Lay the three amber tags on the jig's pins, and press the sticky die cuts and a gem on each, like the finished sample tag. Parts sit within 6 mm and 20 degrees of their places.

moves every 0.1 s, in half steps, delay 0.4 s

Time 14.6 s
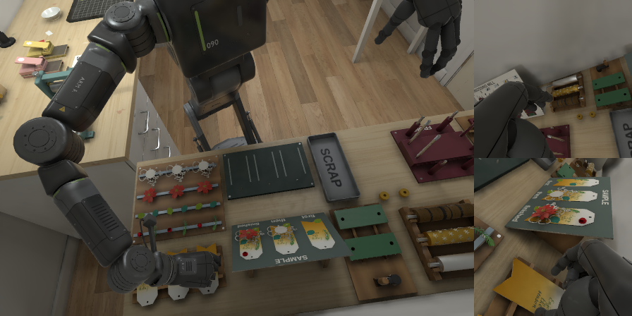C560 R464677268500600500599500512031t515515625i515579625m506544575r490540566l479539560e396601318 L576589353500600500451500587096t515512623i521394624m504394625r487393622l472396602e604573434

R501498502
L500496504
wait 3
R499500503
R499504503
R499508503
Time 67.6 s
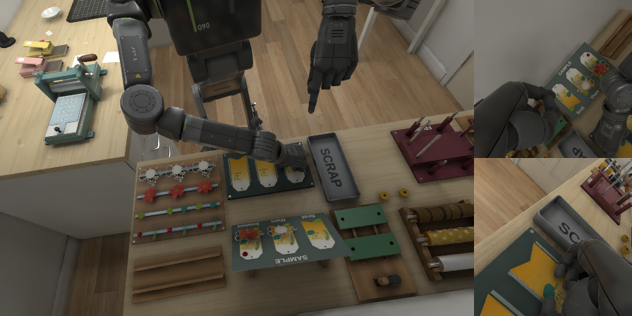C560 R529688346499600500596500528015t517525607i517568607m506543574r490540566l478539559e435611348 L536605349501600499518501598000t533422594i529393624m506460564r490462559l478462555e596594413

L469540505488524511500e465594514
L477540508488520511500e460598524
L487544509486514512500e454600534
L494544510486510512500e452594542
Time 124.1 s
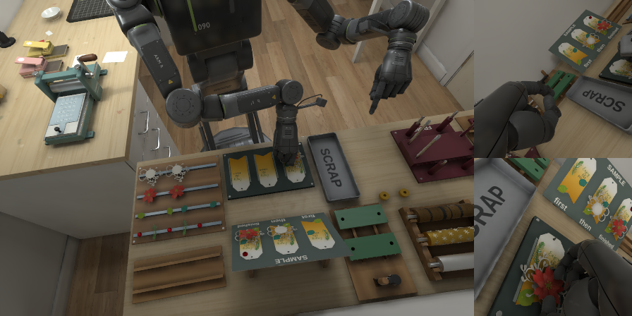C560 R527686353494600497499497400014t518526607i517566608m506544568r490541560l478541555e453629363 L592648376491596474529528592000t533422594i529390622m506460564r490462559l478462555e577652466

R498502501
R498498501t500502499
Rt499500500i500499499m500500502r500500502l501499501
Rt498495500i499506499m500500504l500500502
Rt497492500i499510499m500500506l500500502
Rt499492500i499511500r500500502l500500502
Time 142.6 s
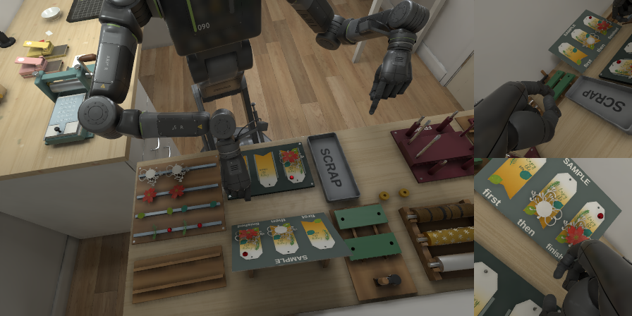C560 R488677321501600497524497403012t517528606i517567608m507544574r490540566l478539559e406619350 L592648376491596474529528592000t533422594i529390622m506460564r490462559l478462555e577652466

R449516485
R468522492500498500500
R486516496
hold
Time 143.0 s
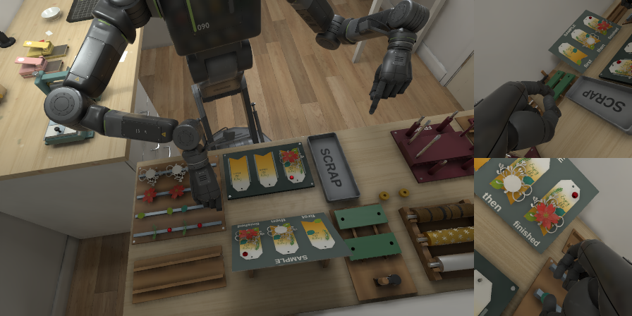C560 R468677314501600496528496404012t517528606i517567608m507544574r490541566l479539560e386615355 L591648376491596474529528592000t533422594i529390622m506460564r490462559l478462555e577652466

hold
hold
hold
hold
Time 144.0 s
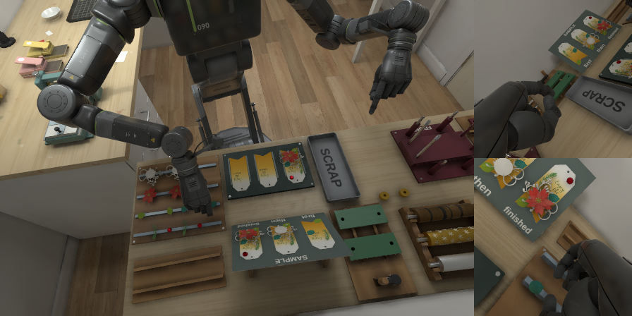C560 R463682313501600496531496405012t517528606i517567608m507544574r490541566l479539560e380615358 L591648376491596474529528592000t533422594i529390622m506460564r490462559l478462555e577652466

R498502501
hold
hold
Rt500505500i501495500
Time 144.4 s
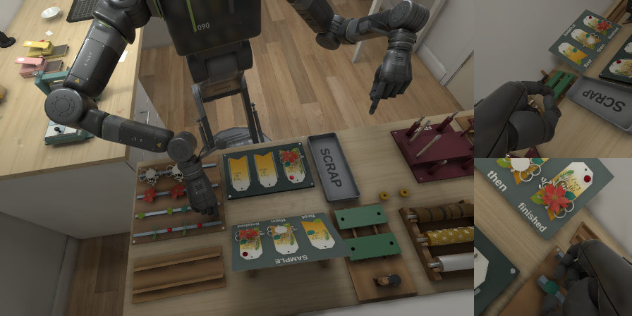C560 R466687313501600496535496407012t517528606i517567608m507544574r490541566l479539560e382618358 L591648376491596474529528592000t533422594i529390622m506460564r490462559l478462555e577652466

hold
Ri501495500
hold
Rt500498499i500498499r500500499l500500499
Rt500499499m500500497r500500497l500500498
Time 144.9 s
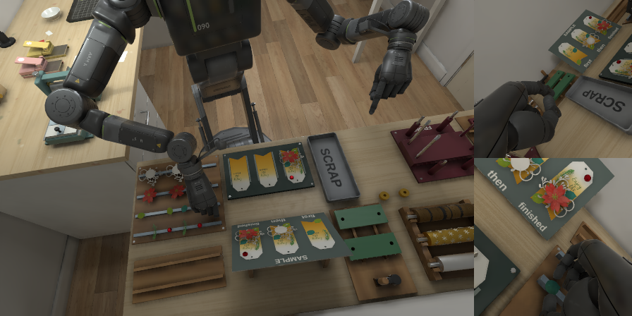C560 R466687313502600496535495407011t517529607i517565608m507544574r490541566l479539560e382618358 L591648376491596474529528592000t533422594i529390622m506460564r490462559l478462555e577652466

Rt500501499i500497499l500500497
Rm500500497r500500497
Rm500500497r500500497l500501498
Rl500501498
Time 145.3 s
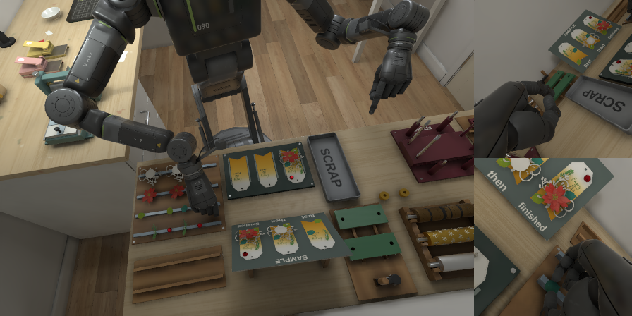C560 R466687313502600496535495407006t517531606i518561608m507544574r490541566l479539559e382618358 L591648376491596474529528592000t533422594i529390622m506460564r490462559l478462555e577652466

Ri500497499r500501498
R498498501
Rm500500499
R498496501
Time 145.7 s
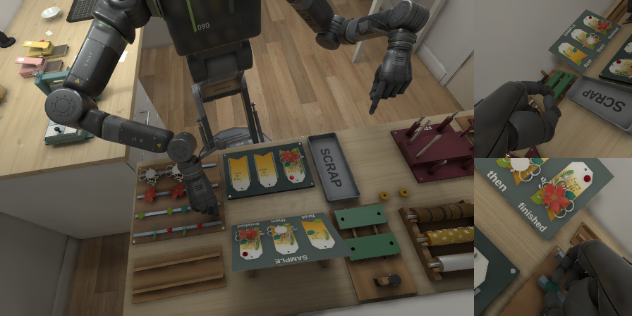C560 R466687313502600496535495407005t517532606i518560608m507544570r490541562l479540556e382618358 L591648376491596474529528592000t533422594i529390622m506460564r490462559l478462555e577652466

hold
R498494501t500501500
R501484502
R507470505
R523460517
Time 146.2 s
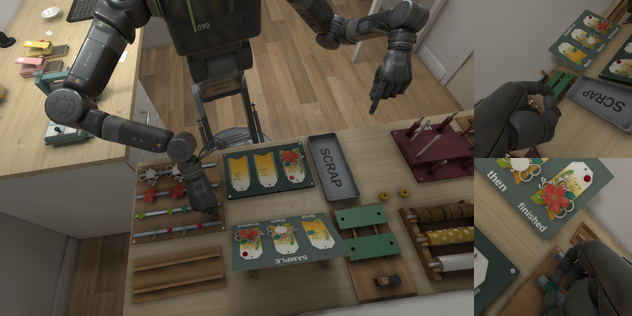C560 R466687313502600496535496407004t517532606i518559608m507544568r490541561l478540555e382618358 L591648376491596474529528592000t533422594i529390622m506460564r490462559l478462555e577652466

R543458534
R561466549503500501500
R572478559e560508477
R579490562504500503500
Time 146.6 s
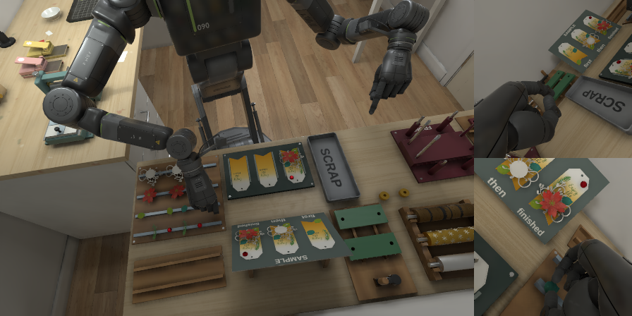C560 R467683314502600496535495407004t517533606i518559608m507544568r490541561l478540555e382617357 L591648376491596474529528592000t533422594i529390622m506460564r490462559l478462555e577652466

R582496563
R579500562503498501500
R576502561503498501500e581520490
R565508554503500501500e575518496
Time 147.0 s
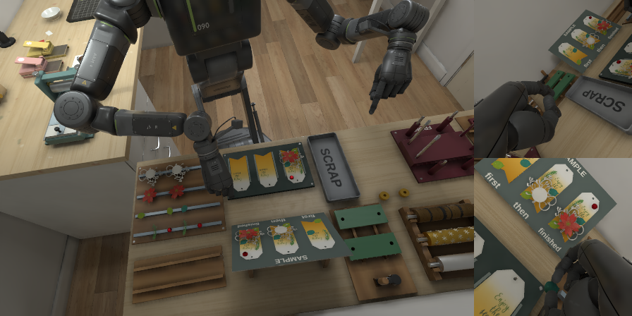C560 R480677325501600497535497407004t517533606i518559608m507544568r490541561l478540555e390618354 L591648376491596474529528592000t533422594i529390622m506460564r490462559l478462555e577652466

R554516546503500501500e563520503
R537524530e542522507
R518530517e524520507
R507522508
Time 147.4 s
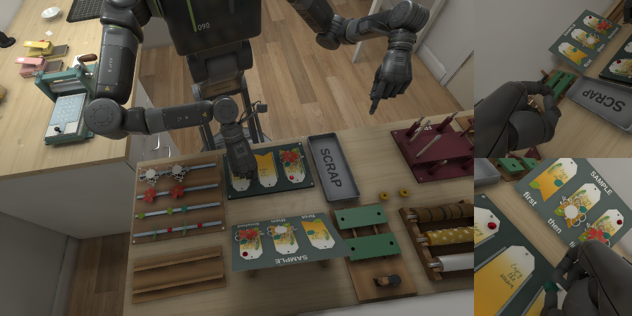C560 R497677338500600499536499407004t517533606i518559608m507544568r490541561l478540555e407622351 L592648376491596474529528592000t533422594i529390622m506460564r490462559l478462555e577652466

hold
R498500501
hold
hold
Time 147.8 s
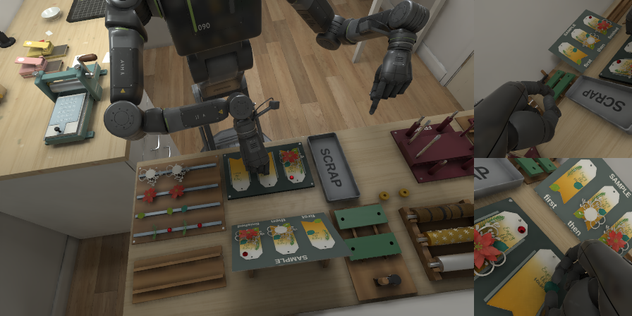C560 R504683343500600500536500407004t517533606i518559608m507544568r490541561l478540555e417627352 L592648376491596474529528592000t533422594i529390622m506460564r490462559l478462555e577652466

hold
R497506499500508500500
R496514497500514500500
R497516499
R497512499499504498500
R498510501
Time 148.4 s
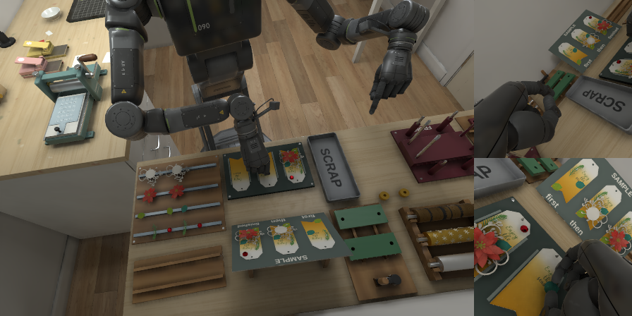C560 R504683344500600500536500407004t517533606i518559608m507544568r490541561l478540555e417627352 L592648376491596474529528592000t533422594i529390622m506460564r490462559l478462555e577652466

R497508499
Rt500499500i500500499m500500502r500500501l501500501
Rt500495500i499505500r500500502l501499502
Rt500493500i499509500m499501504r499501503l500498503
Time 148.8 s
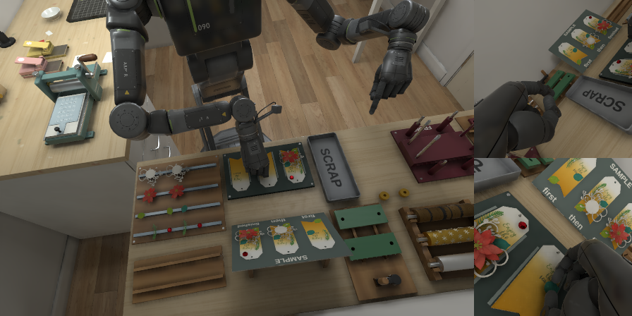C560 R504686343500600500530500405004t517533606i518559608m507544568r490541561l478540555e418630354 L592648376491596474529528592000t533422594i529390622m506460564r490462559l478462555e577652466

Rr500500502l500499503
R498498501m500500504r500500502
Rm500500502
Rm500499502r500499501l500500501
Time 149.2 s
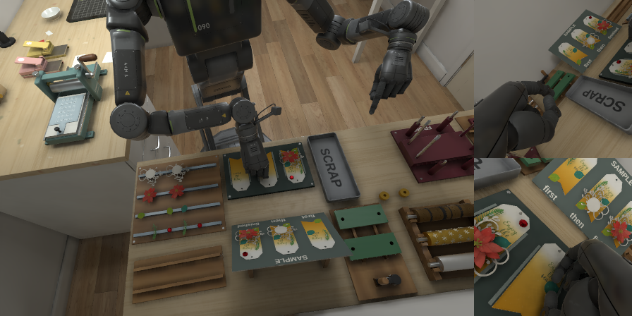C560 R504688343500600500530500405006t517531606i518560607m507544569r490541562l479540556e418630354 L592648376491596474529528592000t533422594i529390622m506460564r490462559l478462555e577652466

Rr500499501
Rr500499501
hold
R498498501
R497496504503500501500
R495492507505500502500
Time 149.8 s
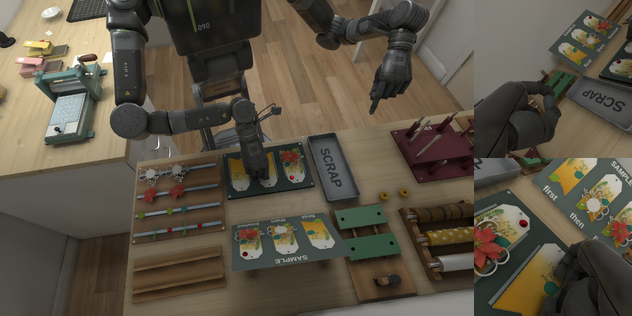C560 R504688343500600500530500405015t517526606i517568607m506543575r490540566l478539560e418630354 L592648376491596474529528592000t533422594i529390622m506460564r490462559l478462555e577652466

R491492514508500502500
R488494520509500504500
R489496522509500504500
R492498518508500502500
R494502510
R497504504
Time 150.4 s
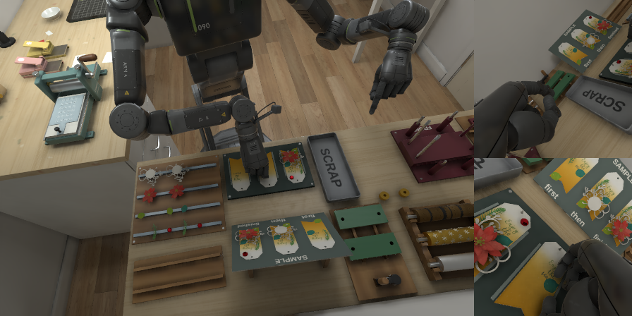C560 R503687345499600503530503405015t517526606i517568607m506543575r490540566l478539560e418630354 L592648376491596474529528592000t533422594i529390622m506460564r490462559l478462555e577652466

R498506501
R498506501
R498508501
R498510501e502498499
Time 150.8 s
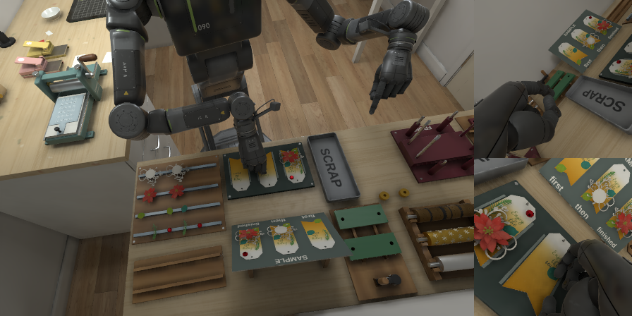C560 R502687349497600509530509405015t517526606i517568607m506543575r490540566l478539560e417630354 L592648376491596474529528592000t533422594i529390622m506460564r490462559l478462555e577652466

Ri500501502
R496508502
Ri499502503
Ri499503503
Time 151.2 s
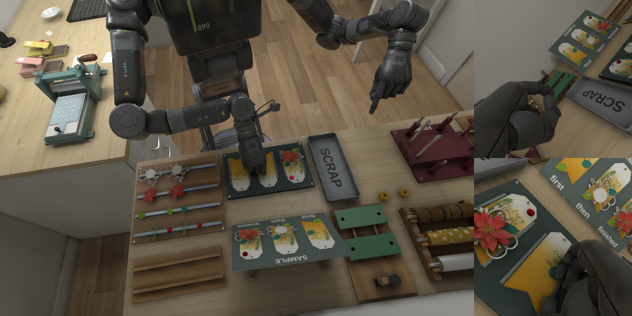C560 R502688349498600508530509405015t517526606i517568606m506543575r490540566l478539560e417631354 L592648376491596474529528592000t533422594i529390622m506460564r490462559l478462555e577652466

hold
R496504502i499503503
R496496500503498501500t500502500i500500502
R487476498501490502500i500499500m500500499l500500499
R475456488500480500500t500503499i500498499m500500497r500500498l501501498
R451450476499460498500i500497499r500500497l501500497
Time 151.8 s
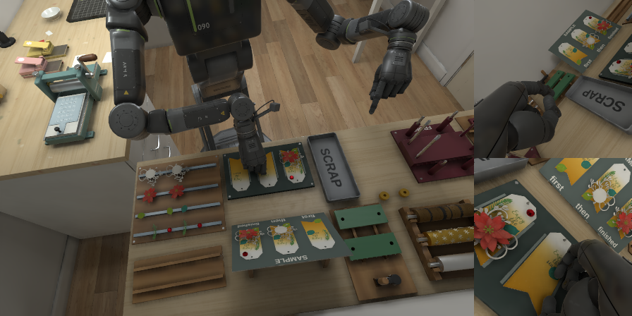C560 R502688349498600508530508405015t517526606i517567606m506543575r490540566l478539560e417630354 L591648377491596474529528592000t533422594i529390622m506460564r490462559l478462555e577652466

R424458464499444498500m500500497r500500497l501500497e386436491
R409472458497434499500t500499501i500500501m500500502r500500502l500500502e370430504
R409486458499430498500r500500502l500500502e380436517
R416496461499430498500r500500502e399442523
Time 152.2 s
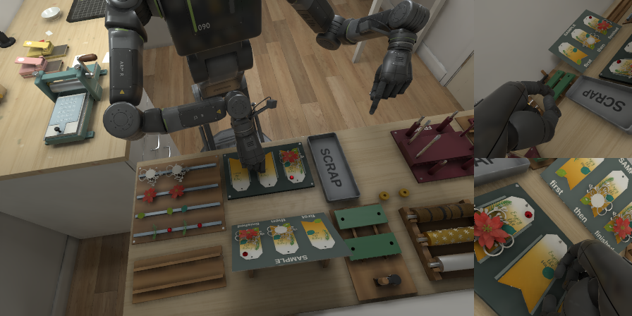C560 R500683348497600508537508407013t518528606i517567607m506543573r490540565l479539559e414627352 L592648376491596474529528592000t533422594i529390622m506460564r490462559l478462555e577652466

R422498465498432496500r500500501l500500501e417438522
R430496467498438496500e441436516
R441498470500446496500
R445498473500450496500
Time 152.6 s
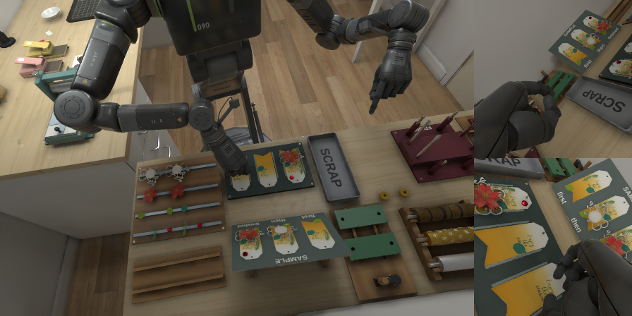C560 R483677340495600504573507433012t517528606i517566608m506543573r490540565l479539558e389614353 L591648376491596474529528592000t533422594i529390622m506460564r490462559l478462555e577652466

R445498473499450498500
R446500475499450498500e485498510
R443500474501446497500e492504507
R436500469501438497500
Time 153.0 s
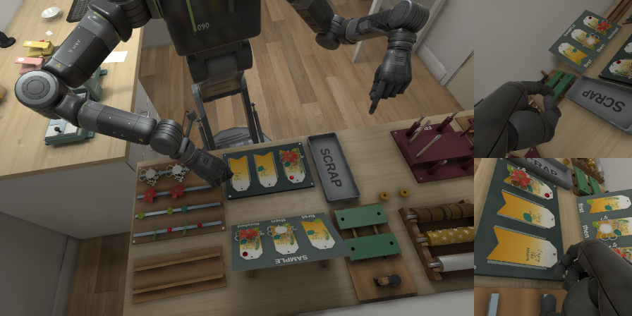C560 R468677333495600501596505471012t517528606i517566608m506543574r490540566l479539559e376602357 L591648376491596474529528592000t533422594i529390622m506460564r490462559l478462555e577652466

R429500465501430497500
R424498464502428495500
R423498462503428496500
R420500461501428497500e544504472
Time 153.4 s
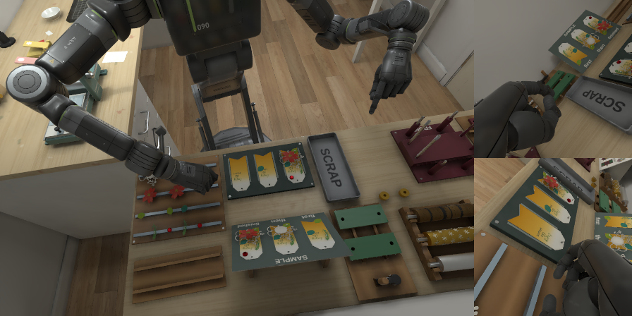C560 R456677327497600500600503507012t517528606i517566608m506543574r490540566l479539559e372601359 L591648376491596474529528592000t533422594i529390622m506460564r490462559l478462555e577652466

R417500460502426499500
R414498458502428499500
R414500458503434501500
R420504461501444502500
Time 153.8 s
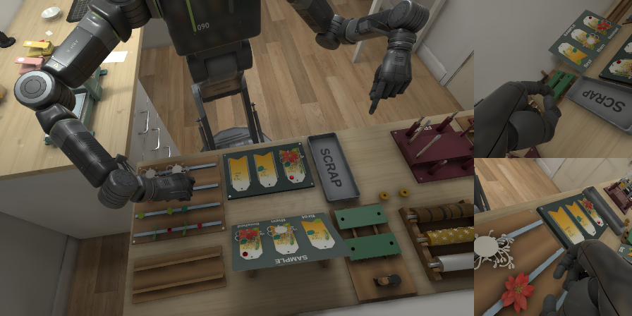C560 R441677319500600500584500554012t517528606i517566608m506543574r490540566l479539559e375605357 L591648376491596474529528592000t533422594i529390622m506460564r490462559l478462555e577652466

R436508469501456502500
R457516480501472502500
R475520488499484503500
hold
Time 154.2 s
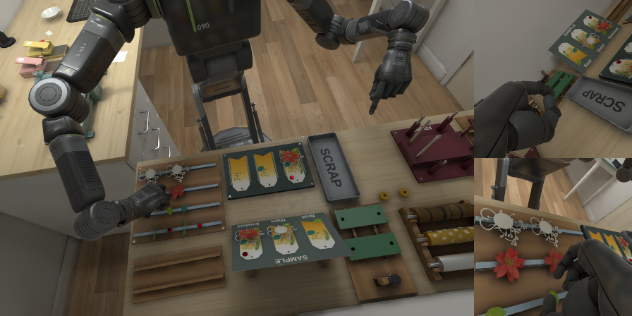C560 R423677310503600503547496588012t517528606i517566608m506543574r490540566l479539559e387606351 L591648376491596474529528592000t533422594i529390622m506460564r490462559l478462555e577652466

hold
R498500501
hold
hold
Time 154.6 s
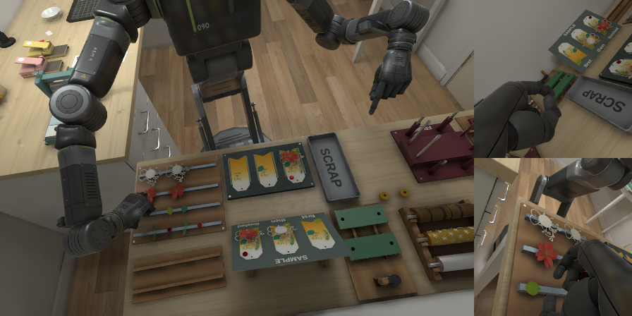C560 R413680305503600504526495596012t517528606i517566608m506543574r490540566l479539559e397608348 L591648376491596474529527592000t533422594i529390622m506460564r490462559l478462555e577652466

hold
hold
R501498502
hold
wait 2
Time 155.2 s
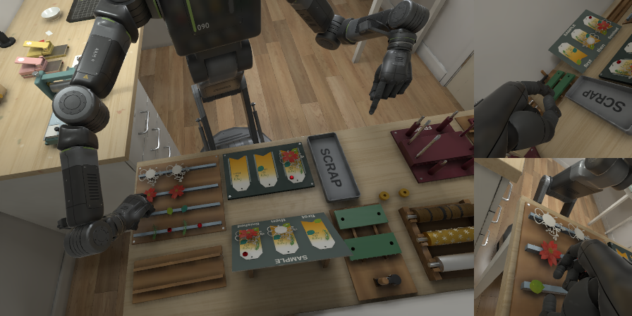C560 R413681305501600504526496597012t517528606i517566608m506543574r490540566l479539559e398609348 L591648376491596474529528592000t533422594i529390622m506460564r490462559l478462555e577652466

R489516506501498502500
R478530510
R482530509
R493516504
R501510502
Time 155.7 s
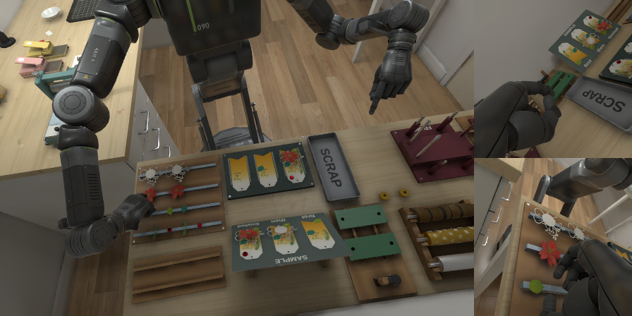C560 R413681305501600504526496597012t517528606i517566608m506543574r490540566l479539559e398609348 L591648376491596474529528592000t533422594i529390622m506460564r490462559l478462555e577652466

R500506500
hold
hold
hold
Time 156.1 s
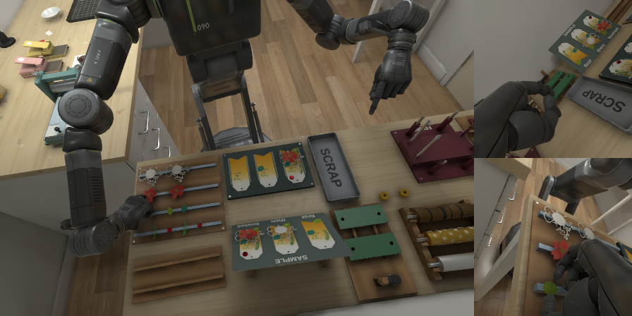C560 R410686306501600504525496597012t517528606i517566608m506543574r490540566l479539559e399612349 L591648376491596474529528592000t533422594i529390622m506460564r490462559l478462555e577652466

Rt500505500i501495500
hold
Ri500495500
Rt500502500
Rt500499499i500498499
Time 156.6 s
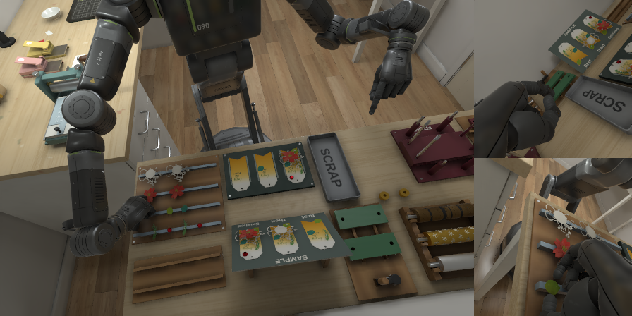C560 R410687306501600504525496597012t517528606i517566608m506543574r490540566l479539559e400613349 L591648376491596474529528592000t533422594i529390622m506460564r490462559l478462555e577652466

Rm500500497r500500498l500501498
Rt500501499i501496498r500500497
Rm500500497l501500497
Rm500500497r500500497l500500498
Rr500501498l500500498
